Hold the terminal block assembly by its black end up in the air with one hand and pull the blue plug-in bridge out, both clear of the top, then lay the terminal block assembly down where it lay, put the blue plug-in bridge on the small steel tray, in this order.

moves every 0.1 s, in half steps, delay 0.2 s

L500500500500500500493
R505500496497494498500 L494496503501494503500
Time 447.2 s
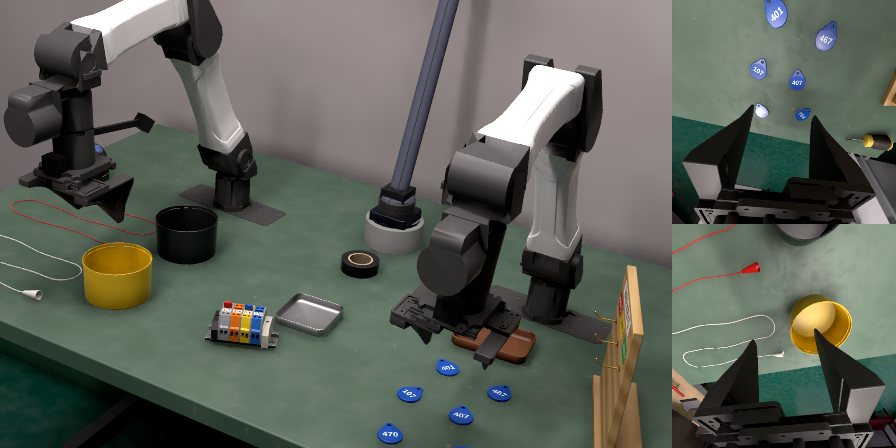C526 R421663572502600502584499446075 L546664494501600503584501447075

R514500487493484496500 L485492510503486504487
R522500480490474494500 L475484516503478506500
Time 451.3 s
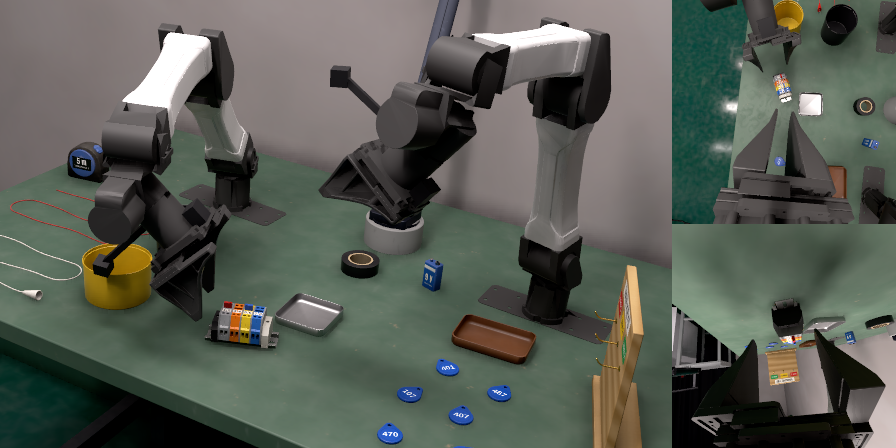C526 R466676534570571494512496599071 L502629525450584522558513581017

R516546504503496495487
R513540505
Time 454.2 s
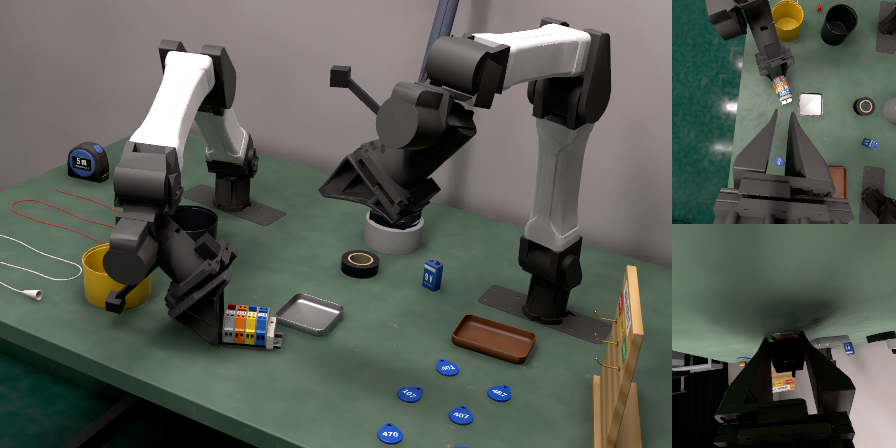C526 R470686534571570498508495600041 L502629525450584522558513581017

R530366492489526512500
R537362495487532515500
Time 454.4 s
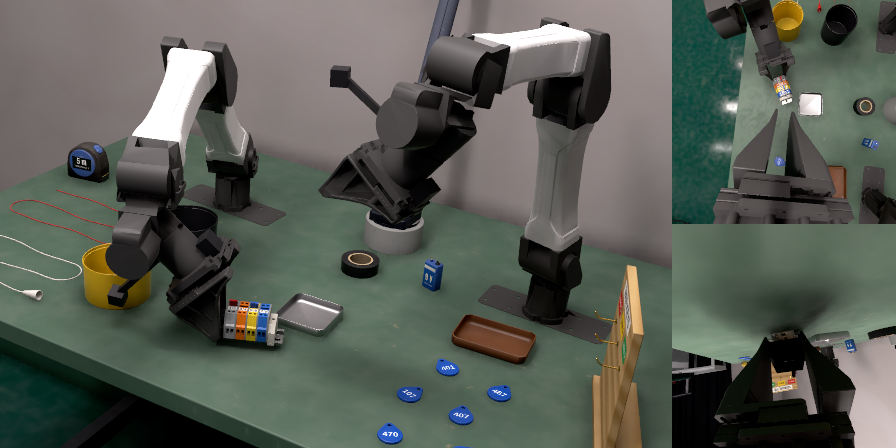C526 R471683534570571497512493599041 L502629525450584522558513581017

R545368498488536516500
R550378501491538516500
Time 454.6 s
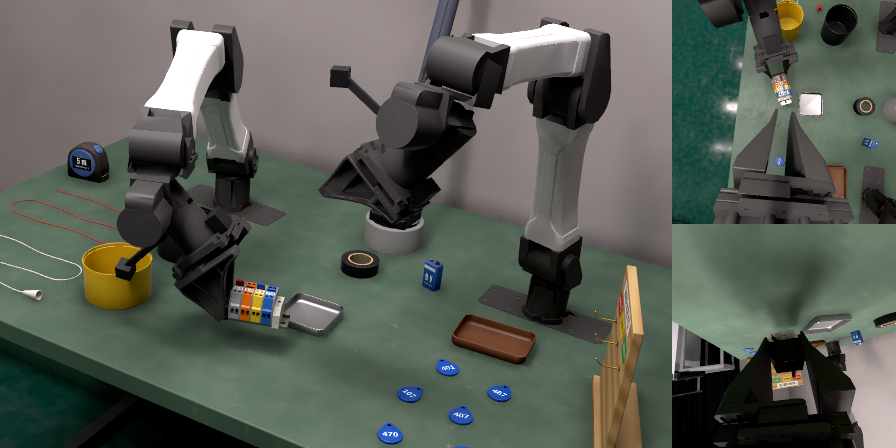C526 R473673533567574490519496598041 L502629525450584522558513581017

R550384496491538516500
R549380491488538516500
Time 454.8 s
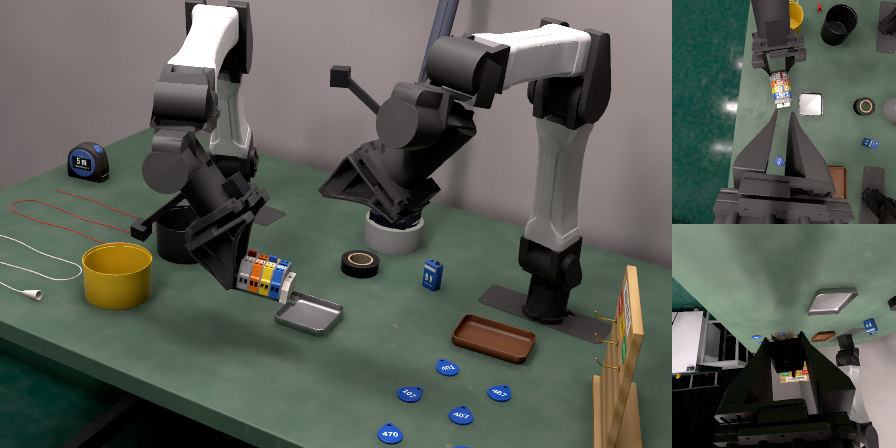C526 R476661533560577480531501595041 L502629525450584522558513581017

R542384487485532515500
R533400494485524510500
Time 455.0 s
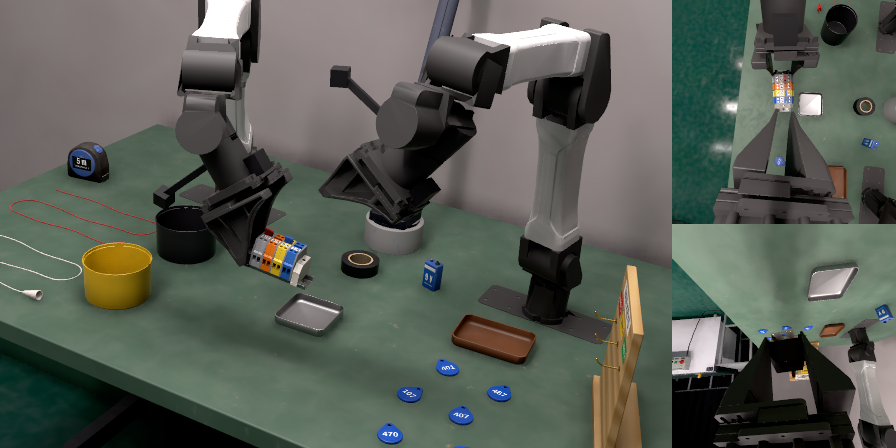C526 R481654534553581474542501591041 L502629525450584522558513581017

R522426498486514504500
R513448501488506500500
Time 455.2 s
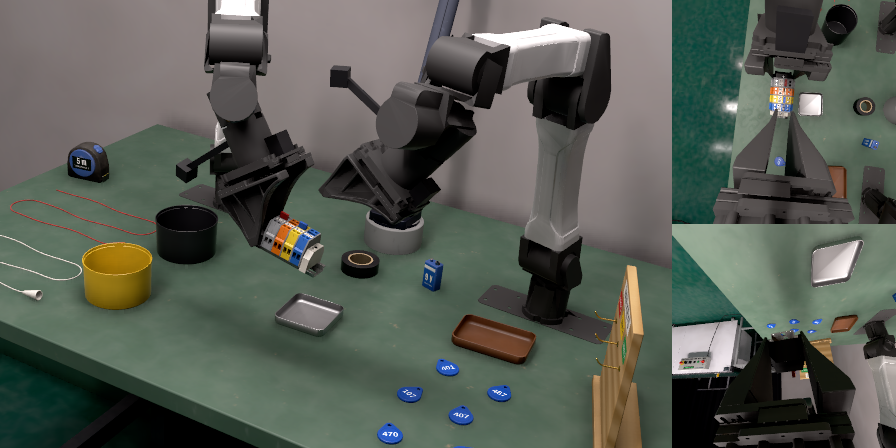C526 R484646532545583467552506585041 L502629525450584522558513581017

hold
R505468498
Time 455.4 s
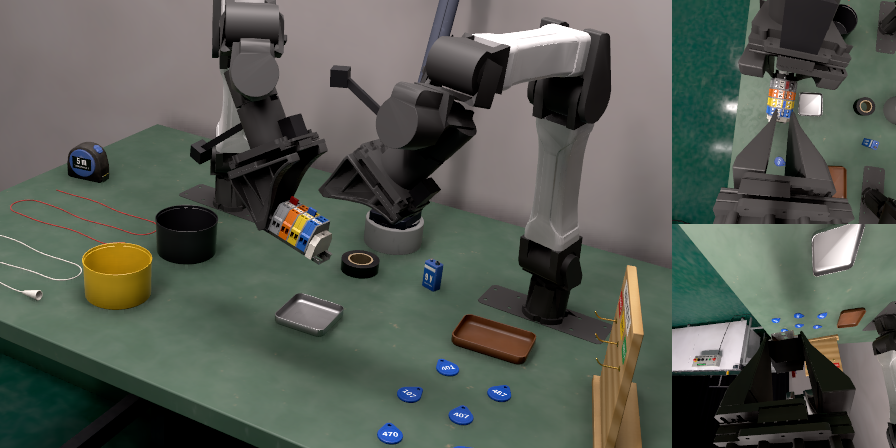C526 R486641532540584463557509582041 L502629525450584522558513581017

L499492506
L495498509
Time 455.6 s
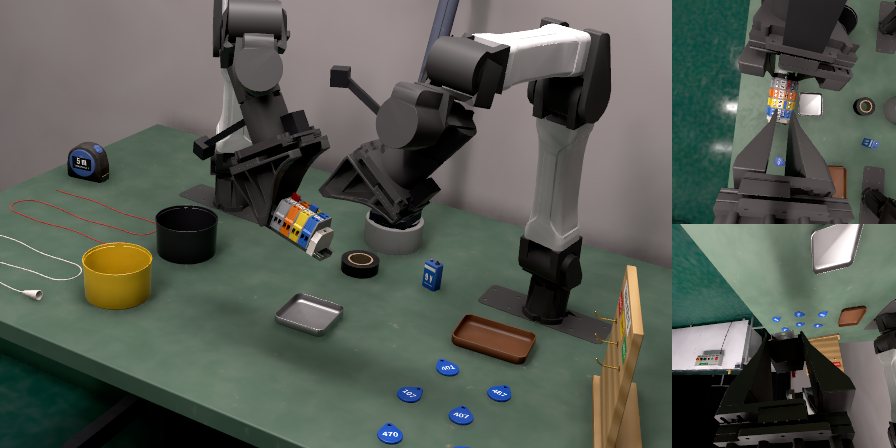C526 R487640532540584463557509582041 L502629525450584522558513581017

L492506509
L489514512503500504500
L487518515
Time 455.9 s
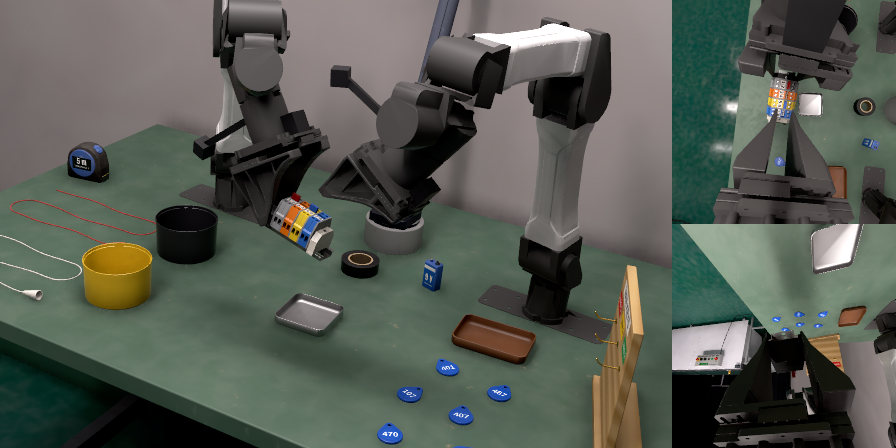C526 R487640532540584463557509582041 L502629525450584522558513581017

L484520516
L484518516501500503500
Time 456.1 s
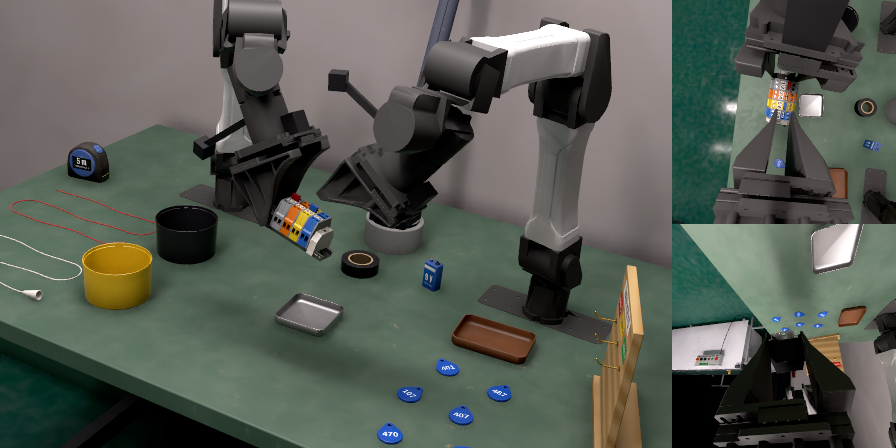C526 R487640532540584463557509582041 L501631525450583522558513581017

L486512513501498503500
L490506510
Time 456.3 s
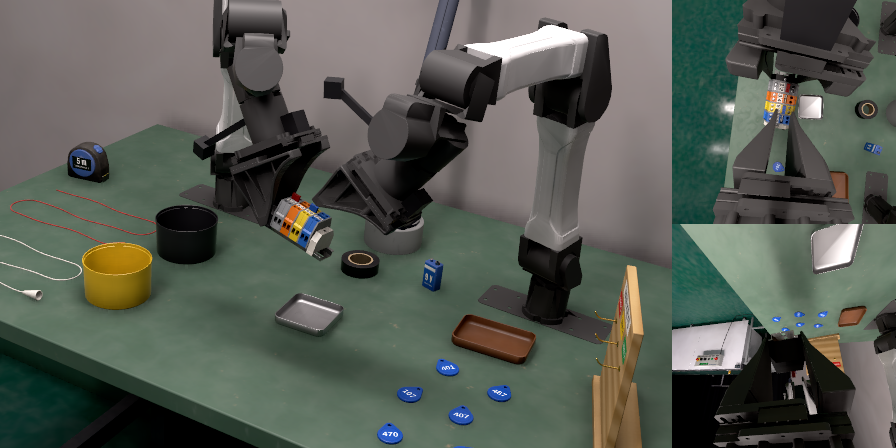C526 R487640532540584463557509582041 L500633526450583523557513581017

L493502508
hold
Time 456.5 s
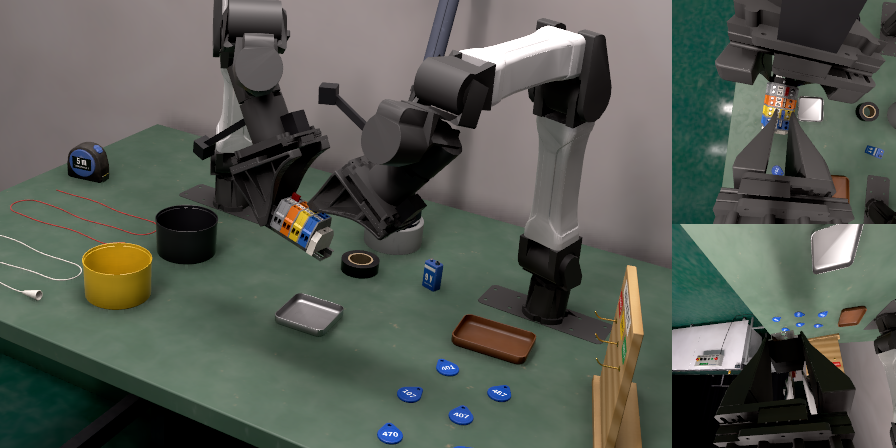C526 R487640532540584463557509582041 L498635527449583523557512581017

hold
hold
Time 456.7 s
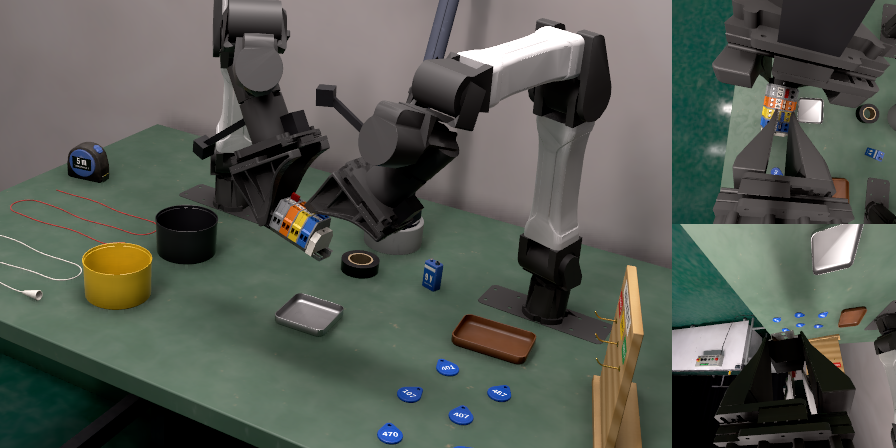C526 R486641533539584463557509582041 L498636527449583523557512582017

L500496504499500502483
hold
hold
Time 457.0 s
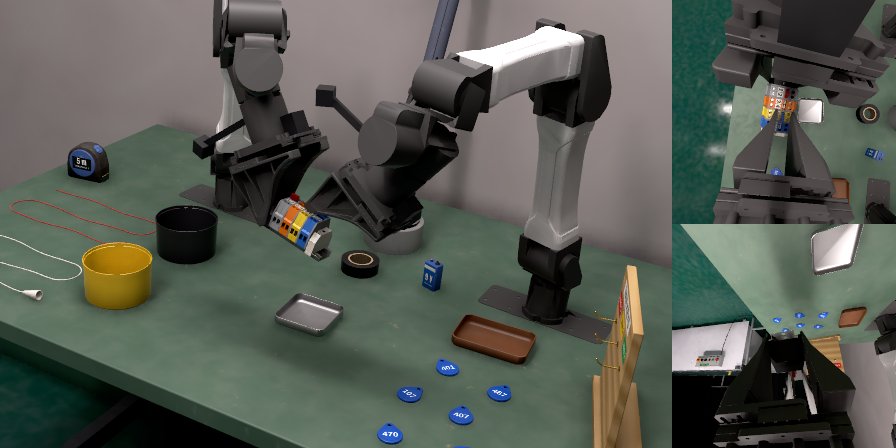C526 R486641533539584463557509582041 L498636527449583523557512581017

hold
R499484502497500501500 L497488505500502504500
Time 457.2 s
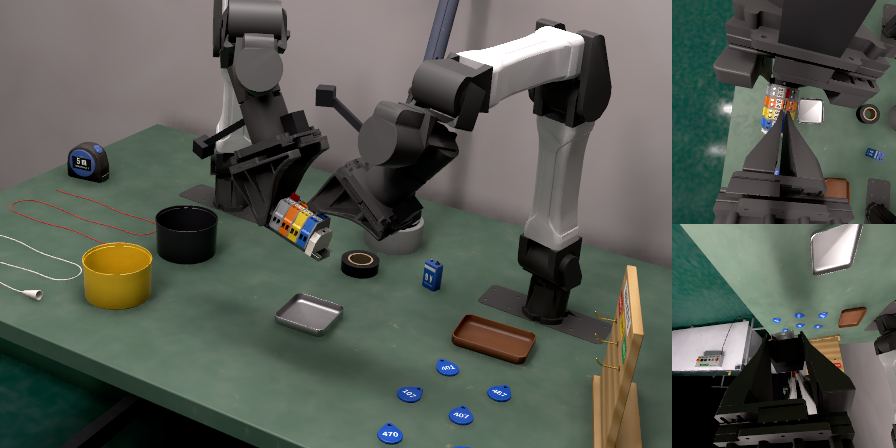C526 R486641533539584464557509582041 L498636527449583523557513582003

R484514512509504508500 L494472506500502512500
R473540524520506513500 L491454509499504518500
R464558535529506518500 L484438512499506522500
R455570544536508522500 L482424515499506527500
R447580550540510527500 L482412515499506531500
R441586556545510530500 L484404516498508536500
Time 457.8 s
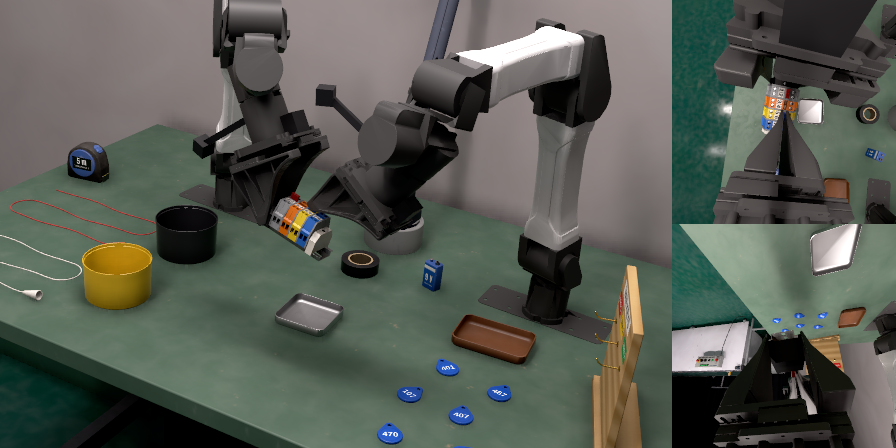C526 R485641533538586464557509581041 L497635527448582523556513582003

R436592561547512531500 L483398518499508538500
R432592565550512533500 L483388522498510540500
R430592568554512535500 L482378524499510543500
R426586571556512536500 L482366524498510545500
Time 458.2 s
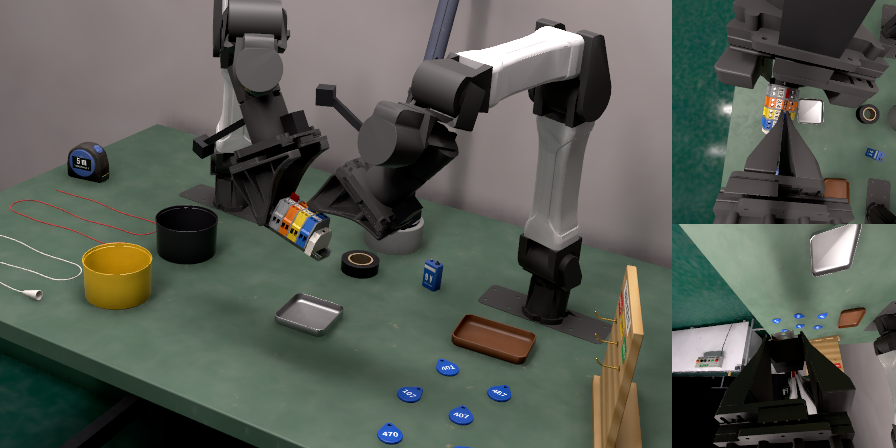C526 R485642533537586465558508581041 L498635527448582523556513582003

R441558556544510527500 L489384519496508537500
R465512531521504516500 L496432511
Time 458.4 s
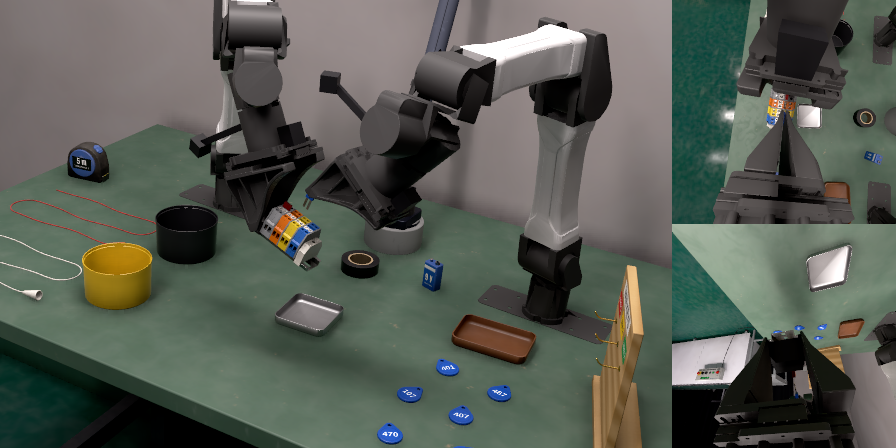C526 R481648538529592475559503580041 L496628528441577524557517581003

hold
L502484505502502505500
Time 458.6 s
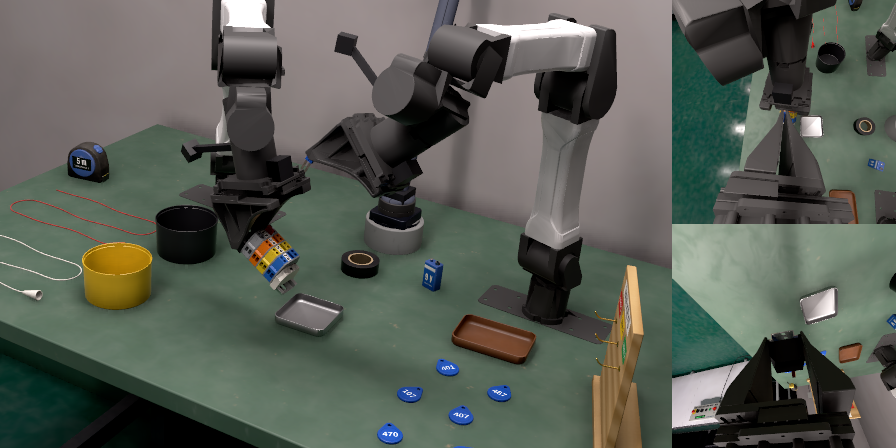C526 R476655543522597489561495579041 L495618530435572524556525579003

hold
hold
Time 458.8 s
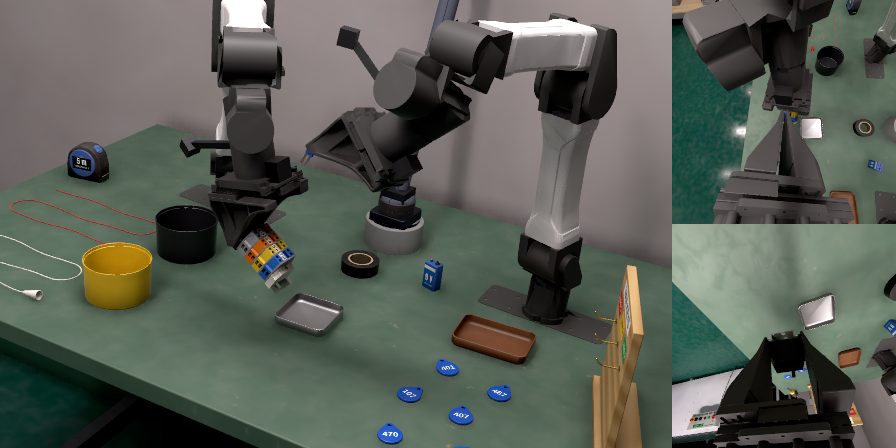C526 R475654544520597490562495579041 L495618530434571525556525579003

R494498490492492493500 L507510513491504500500
R490512485490484485500 L511534525481506494500
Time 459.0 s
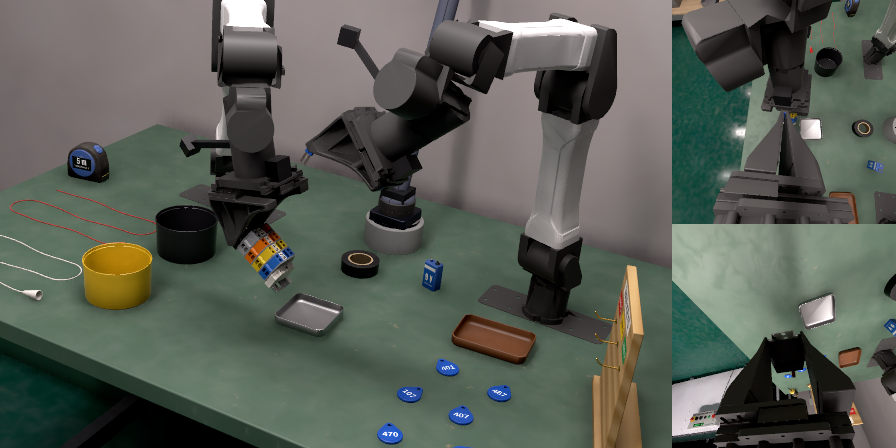C526 R475654544520597490562496579041 L495617530434571525556525579003

R487526482488476477500 L516560537473508487500
R485530482486472472500 L513572546468512484500
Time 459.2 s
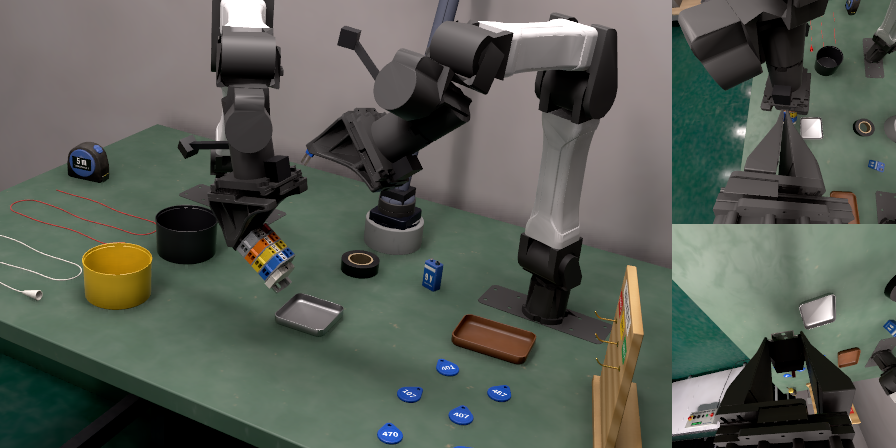C526 R475655543522597489559495580041 L496619531435572524557526578003

R486526481483470470500 L510578552464514482500
R489522478481470469500 L507578552464512482500
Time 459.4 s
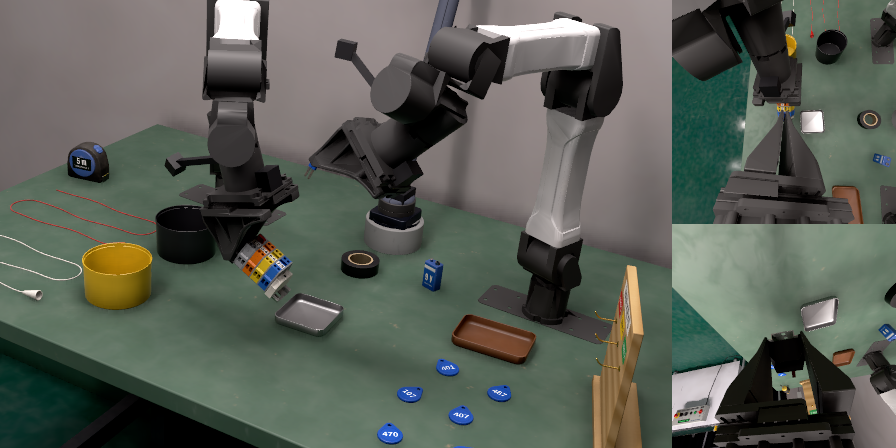C526 R474659542530595491552492585041 L497625535439577519561529574003

R492522477482470467500 L507580550464512482500
R493528475485470466500 L510582544464512482500
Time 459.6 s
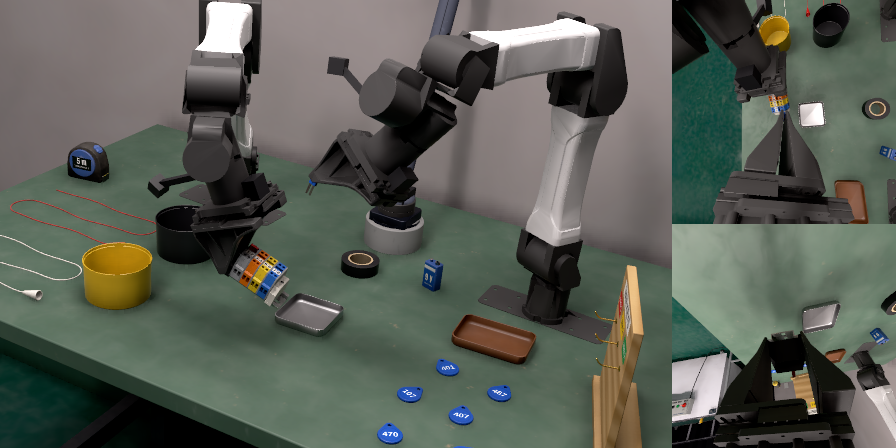C526 R472663540540591491543490590041 L498633539445583513566533568003

R493542475486470467500 L510586540464510482500
R494554478491470467500 L509590537466510483500
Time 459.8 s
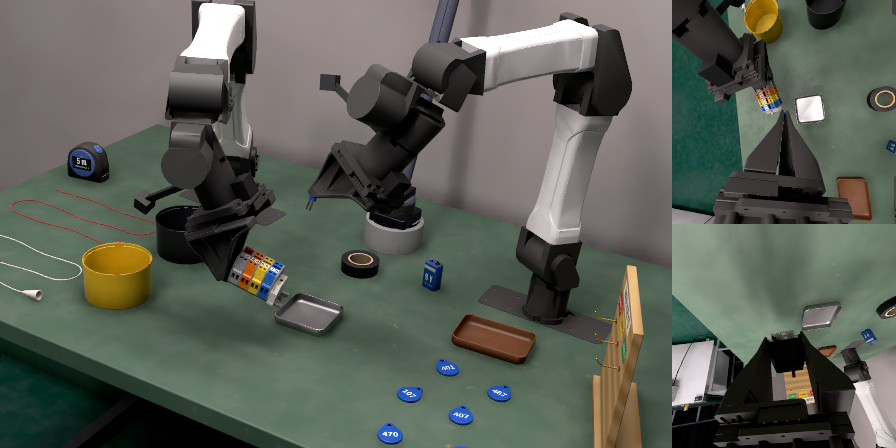C526 R471665538549587490533492594041 L498641544451587506571536561003

R493554480491472467500 L507594532469510485500
R491550479489476471500 L506596522473508487500
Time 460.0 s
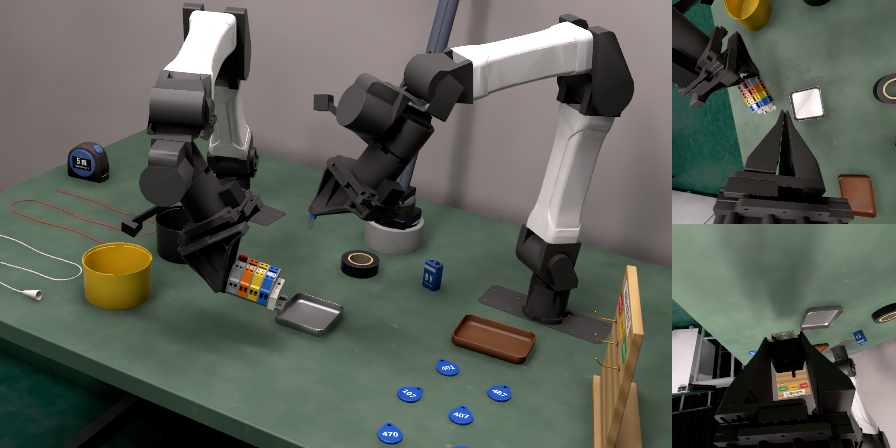C526 R470669537558581493523493597041 L499649547457590497575538554003

R492544482489484478500 L504598514475506488500
R495538488492492486500 L503596506479506488500
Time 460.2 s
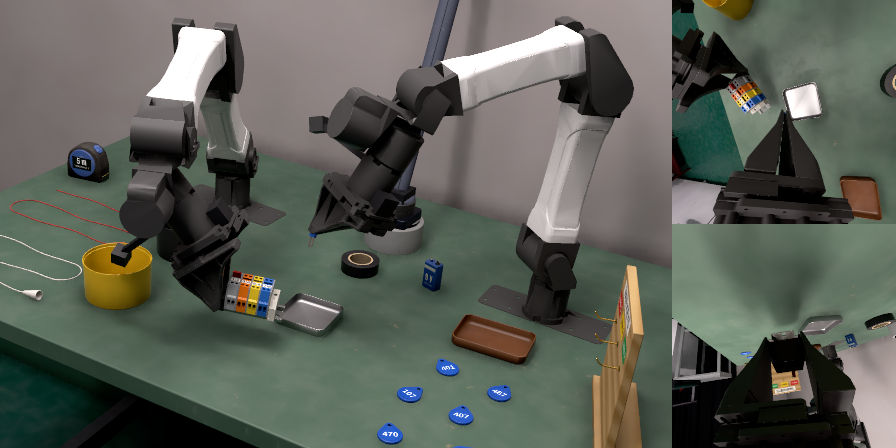C526 R469675536565576497513492599041 L500658550461591490579539548003

R501534494496496491500 L504584505484506488500
R504534497 L503566504487504490500
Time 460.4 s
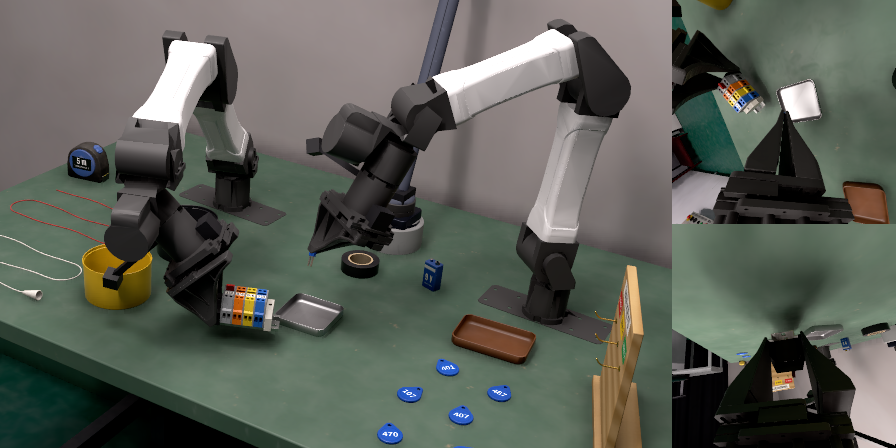C526 R468680535569573499508494600041 L500666551463592483581540543003

R506536501 L502540505
R505530503
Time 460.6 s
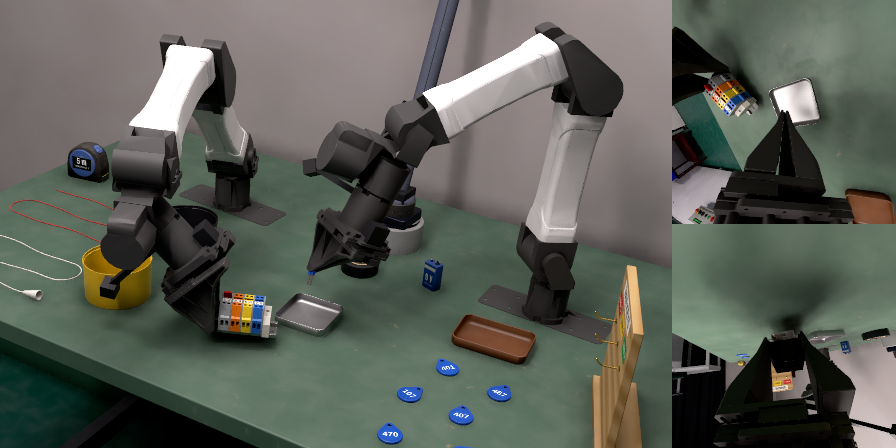C526 R468682534569573498506496600041 L500673551466592480583539540003

R504518500
R504510500499502493524 L502510501
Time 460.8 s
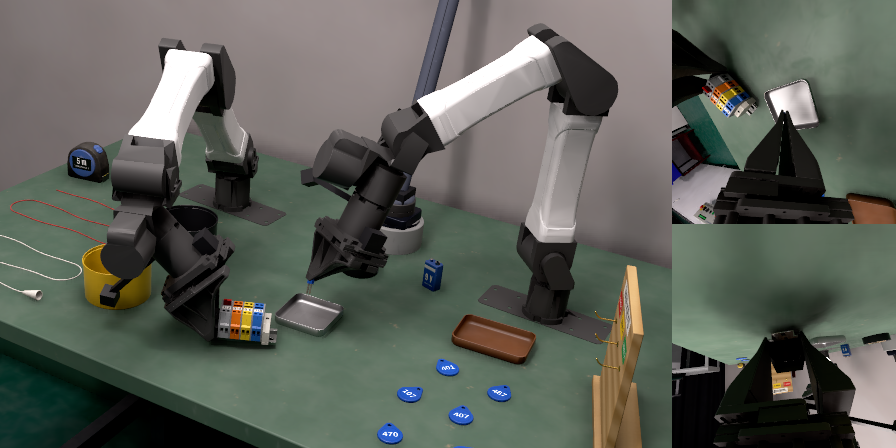C526 R468686534569572499506496600041 L500675551467592478583539539003

hold
hold
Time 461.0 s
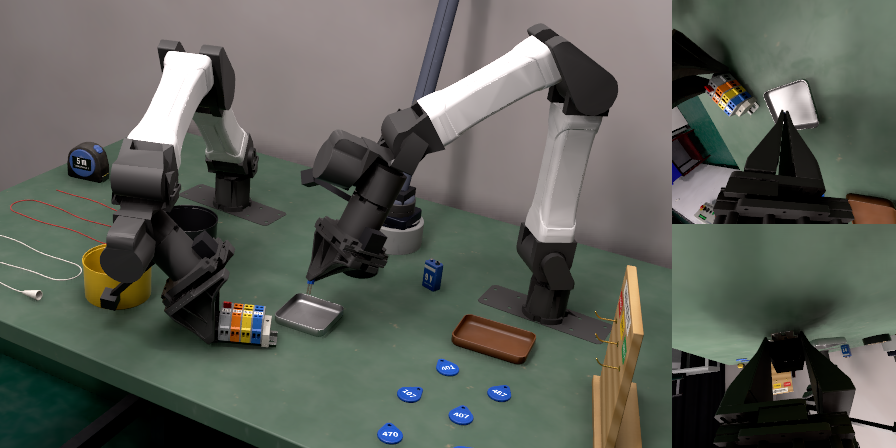C526 R468686534570572499506496600041 L500675551467592478583539539003

hold
hold
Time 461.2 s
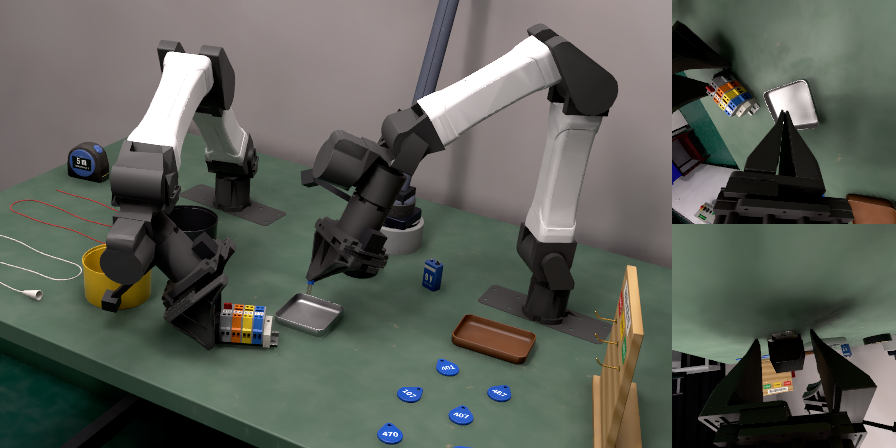C526 R468687534570571498507496600065 L500675551467592478583539539003

hold
R501484498501504498500 L501516498497502496500
R502458497503508499500 L500524496
R496426491500510500500 L504532493497500496500
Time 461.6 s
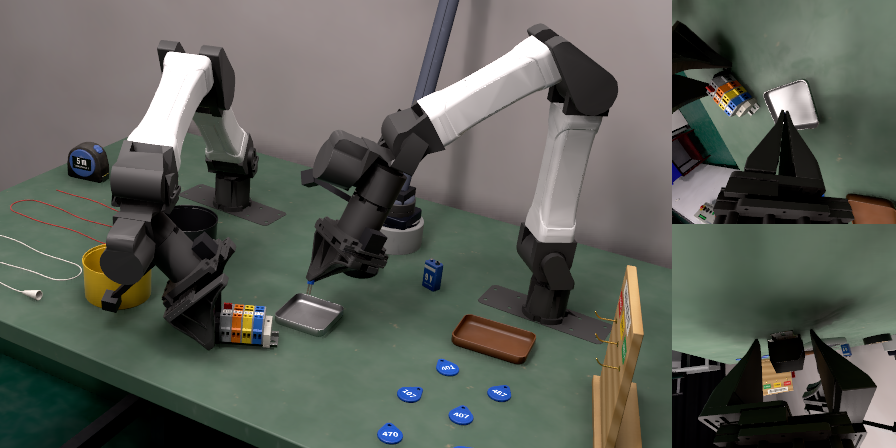C526 R468687534570571499506495600065 L500675551467592478583539539003

R489400478492510502500 L505536491497500496500
R480398459478506506500 L507538488496500495500
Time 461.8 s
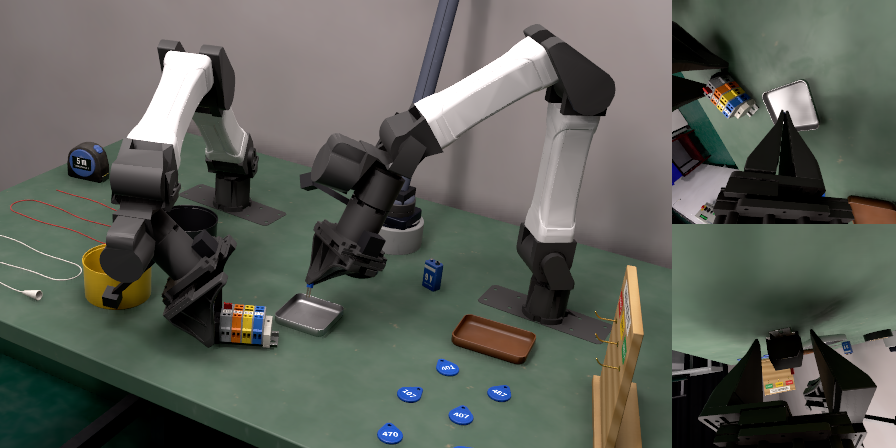C526 R468684535570571499509492599065 L500677551468592478584539539003

R470410442468502507500 L507538483
R460426436463498509500 L506534485
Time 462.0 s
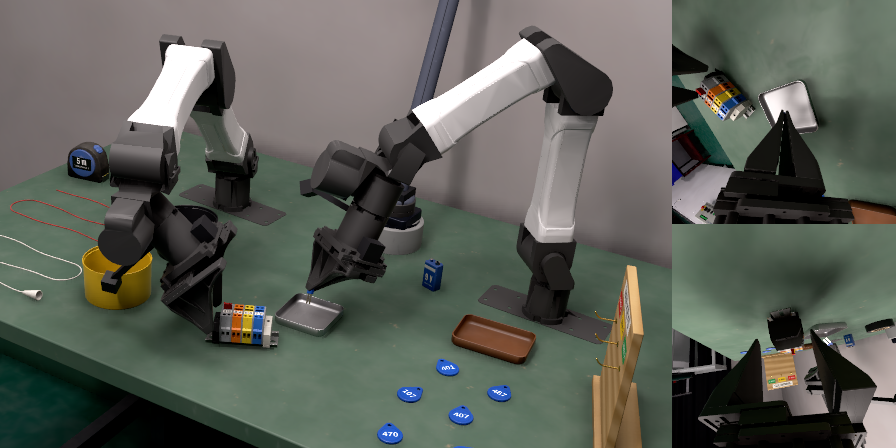C526 R468677533570571496511494599065 L500680550468592477584538538003

R458438435460496510500 L505528487497498498500
R458456435465494510500
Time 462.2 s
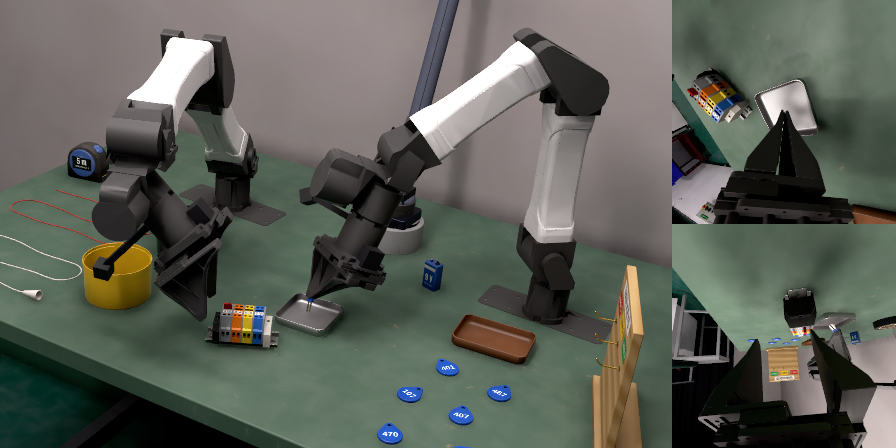C526 R465670527568572489511505599065 L501683549469592476584538538003

R462470437467494509500 L504512493
R465482444473494508500
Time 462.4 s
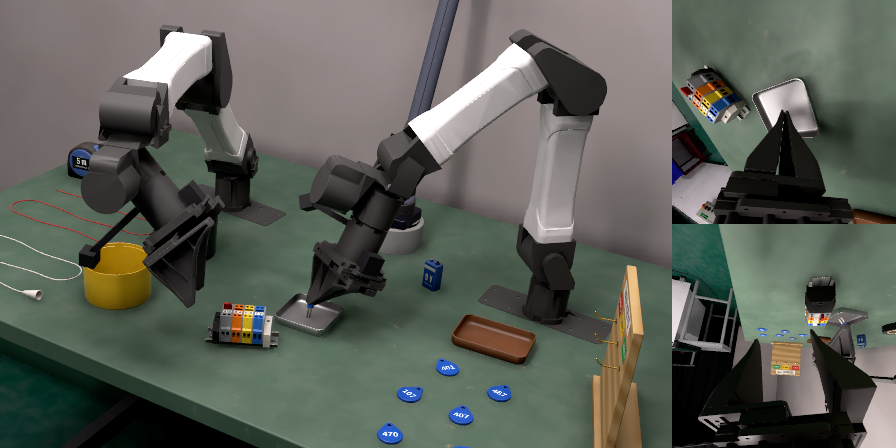C526 R462664521566572480510518598065 L501684549469592476584539538003

R472494459481496505500
R481502473487498502500
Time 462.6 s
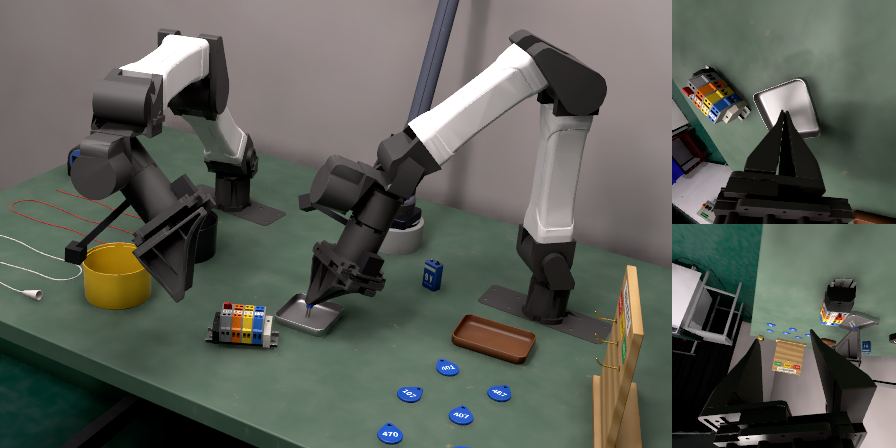C526 R459660515565571474507529595065 L500684549469592476584539538003

hold
R495506493497500501500
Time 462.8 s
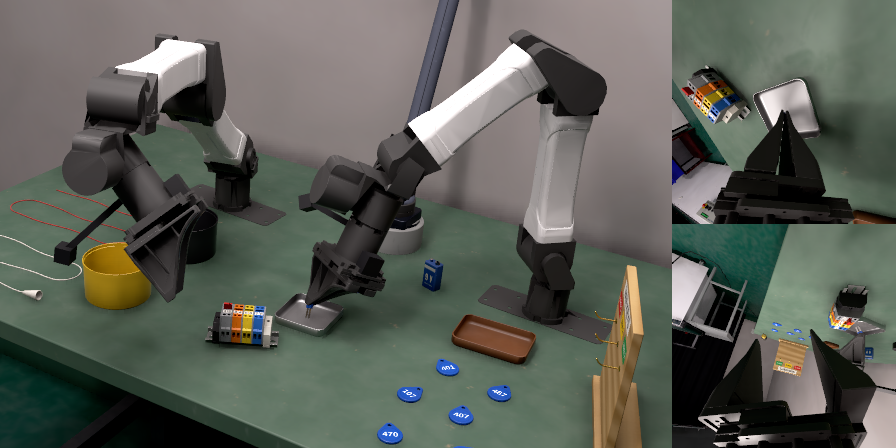C526 R457659512564571470505534594065 L500684549469592476584539538003

hold
hold
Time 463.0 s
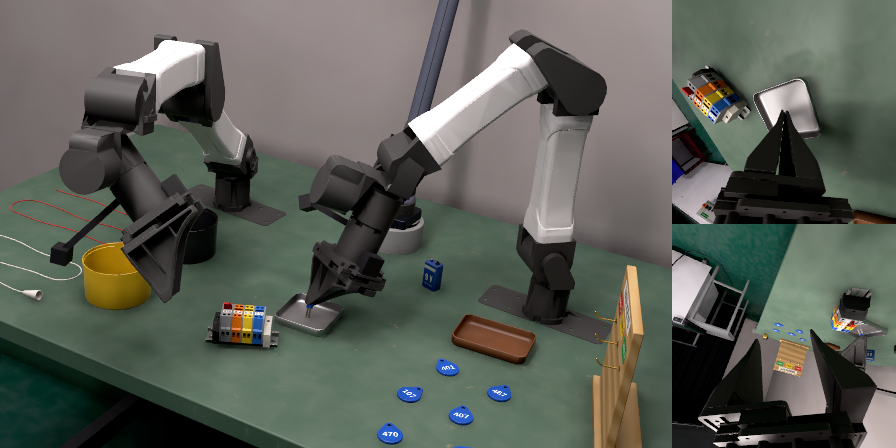C526 R456659511564571469505536593065 L500684549469592476584539538003

L506512494499500497519
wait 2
L506512497
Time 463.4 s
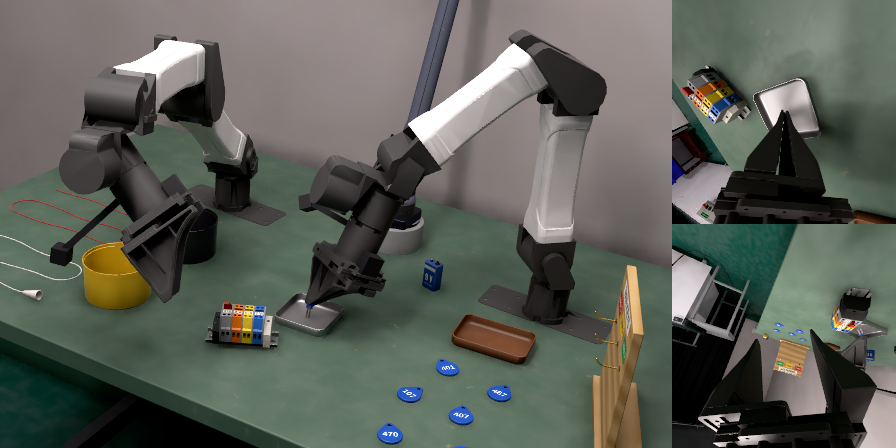C526 R456659511564571469505536593065 L500684548468592476584539538003

hold
hold
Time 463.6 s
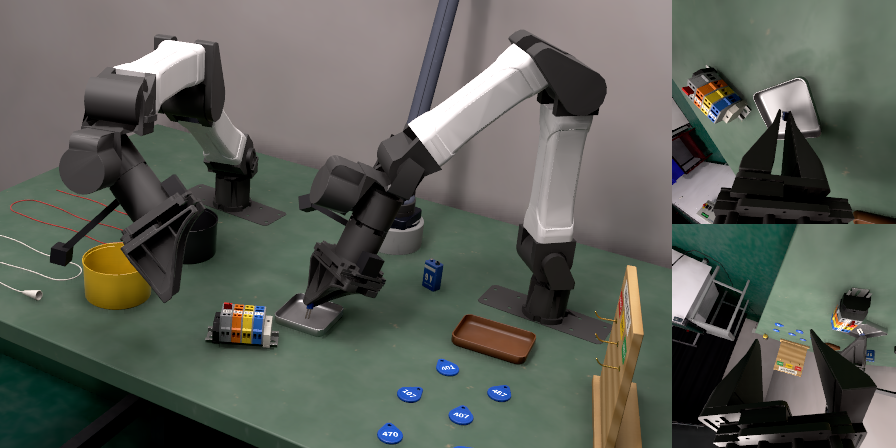C526 R456659511564571469505536593065 L500684548468592476584539538020

L505506496
L507480499
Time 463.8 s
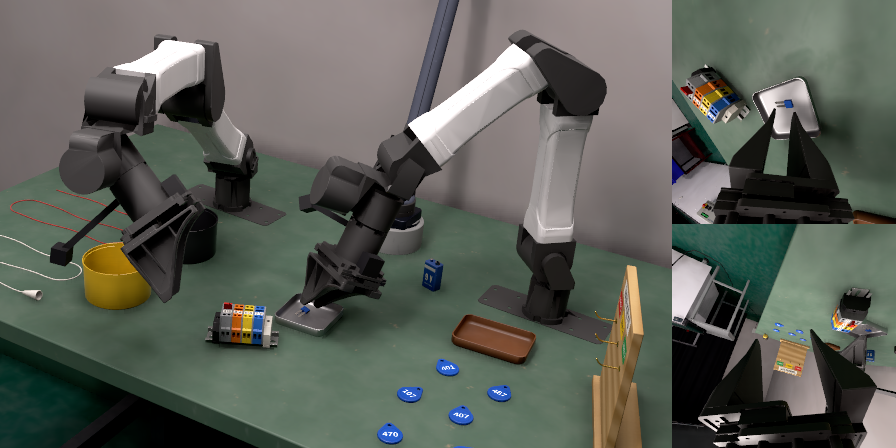C526 R456659511564571469505536593065 L501684548469592476584539538022

L509448500
L508408502498500499500
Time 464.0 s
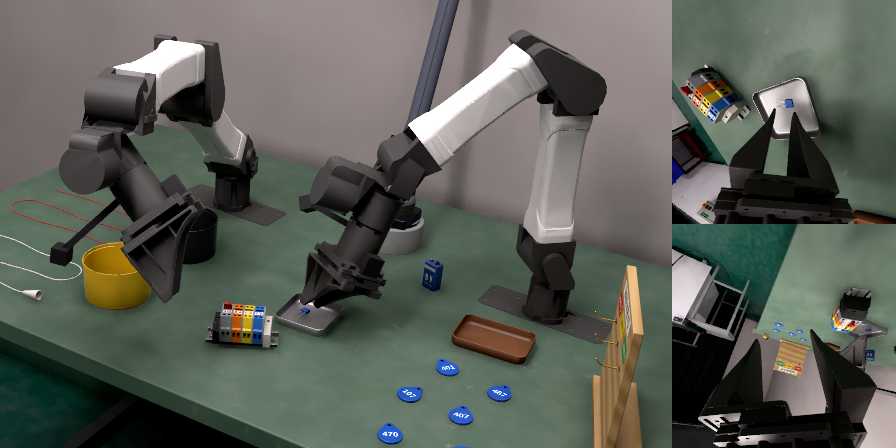C526 R456659511564571469505536593065 L501684548469592476584539538022

L503382502
L503388504
